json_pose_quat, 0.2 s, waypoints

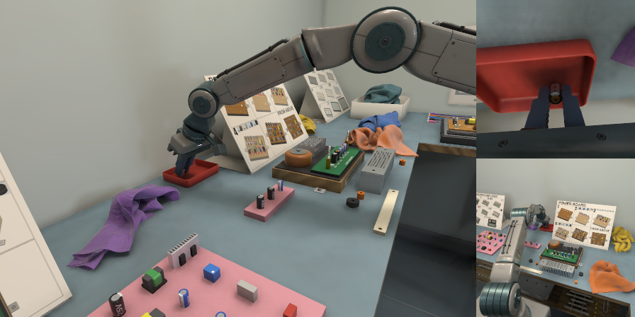R 837 201 829, 50 1 -87, 0 100 1, 15. Base. Camera 309 660 1105, 56 -76 -35, -81 -58 -4
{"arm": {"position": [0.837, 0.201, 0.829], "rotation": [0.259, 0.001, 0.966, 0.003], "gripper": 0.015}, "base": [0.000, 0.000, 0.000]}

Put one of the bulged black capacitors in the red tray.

{"arm": {"position": [0.837, 0.202, 0.829], "gripper": 0.029}}
